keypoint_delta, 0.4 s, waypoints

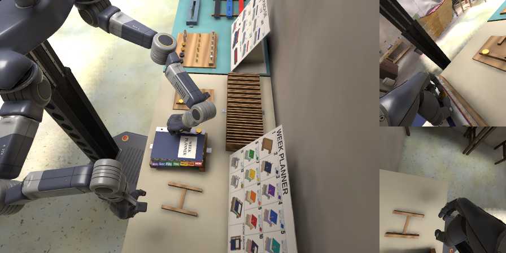R -196 770 226, 34 82 46, -48 57 -66, 29, tips 14 25 124, 23 68 126, 7 69 125, -10 40 66, -22 39 59. L -82 869 547, 1 100 0, 93 -1 -37, 9, tips 25 -30 107, 18 -64 108, 6 -45 63, -10 -43 56, -22 -42 51. Base. Camera 956, -4 84 55, 100 5 0

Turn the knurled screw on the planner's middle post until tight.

R500500501498502497503497502t500500500i500500500m500500500r500500499l500500500 L502501501494499521503499480t492500499i499502500m500502512r500503510l501503509 B500500500
